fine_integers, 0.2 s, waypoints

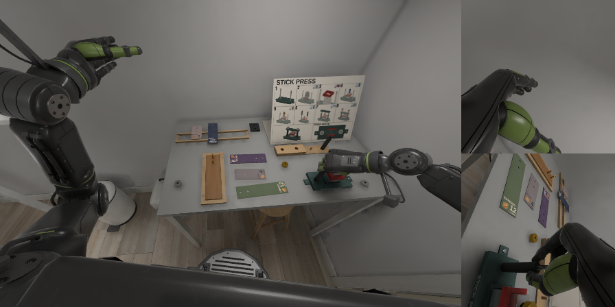R 446 -309 92, 42 -4 -91, 15 99 3, 6, tips 15 30 124, 16 58 126, 7 45 63, -10 43 56, -22 42 51. L 492 299 457, 85 -53 -5, -53 -85 4, 96, tips 15 12 123, 21 -106 124, 4 -106 125, -13 -107 122, -28 -104 102. Base. Camera 98 7 577, 63 6 -77, 10 -100 0
44634,-30901,9206,2115,27002,-53,626,1486,3015,12447,1629,5791,12595,658,4492,6300,-1040,4324,5569,-2193,4202,5083,49174,29910,45731,19504,-5211,18381,9600,1502,1196,12309,2111,-10564,12424,400,-10618,12530,-1256,-10691,12154,-2815,-10436,10222,0,0,0

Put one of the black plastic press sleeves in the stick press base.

44642,-30964,9931,2131,27001,-91,1035,1485,2616,12447,1525,6194,12593,655,4490,6283,-1062,4358,5543,-2136,4132,5096,49160,29902,45736,19493,-5209,18390,9600,1500,1195,12310,2111,-10562,12425,400,-10616,12531,-1257,-10692,12153,-2816,-10435,10223,-2,5,2
